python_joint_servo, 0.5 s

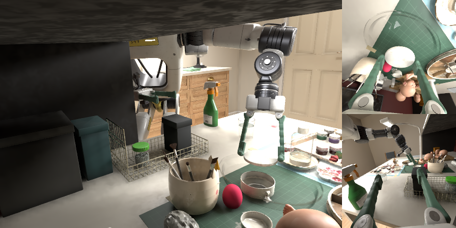R joints 70 16 -114 128 54 -26 -170, 327 165 183, 47 88 0, 88 -47 0, 106. L joints 101 66 -71 89 -64 -11 -88, 663 509 89, 41 -11 -91, 26 97 0, 87. Torso joints 366. Camera 1275 395 377, -94 -21 -27, -20 98 -5
right.servo_j([1.213, 0.280, -1.994, 2.228, 0.936, -0.458, -2.969])
right.gripper.move(0.106)
left.servo_j([1.760, 1.153, -1.233, 1.555, -1.113, -0.186, -1.533])
left.gripper.move(0.087)
torso.move(0.366)

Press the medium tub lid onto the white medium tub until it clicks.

right.servo_j([1.213, 0.279, -1.994, 2.228, 0.936, -0.458, -2.970])
left.servo_j([1.776, 1.032, -1.246, 1.382, -1.098, -0.189, -1.600])
left.gripper.move(0.081)
